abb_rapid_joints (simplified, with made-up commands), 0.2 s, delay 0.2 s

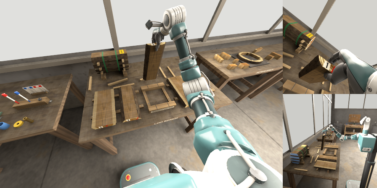R joints 67 30 -20 79 33 -89 12, 713 -275 377, 18 -2 -98, 98 -2 18, 20, tips 16 22 124, 24 57 124, 8 57 124, -10 43 56, -22 41 51. Torso joints 732. Base. Head -15 50. Camera 131 -25 649, 62 -16 -77, -26 -97 0
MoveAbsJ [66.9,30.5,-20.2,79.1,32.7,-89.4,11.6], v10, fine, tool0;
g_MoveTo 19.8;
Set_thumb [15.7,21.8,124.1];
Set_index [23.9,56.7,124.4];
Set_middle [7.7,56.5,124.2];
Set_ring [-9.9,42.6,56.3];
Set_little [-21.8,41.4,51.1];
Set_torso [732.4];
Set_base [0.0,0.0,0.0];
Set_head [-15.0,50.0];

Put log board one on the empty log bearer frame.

MoveAbsJ [62.2,31.5,-19.6,84.5,31.9,-89.3,14.3], v150, fine, tool0;
g_MoveTo 4.9;
Set_thumb [17.9,57.0,111.0];
Set_index [20.7,42.0,117.7];
Set_middle [4.7,37.6,111.8];
Set_ring [-10.1,42.0,55.8];
Set_little [-21.1,40.6,51.8];
Set_base [0.0,-0.2,0.0];
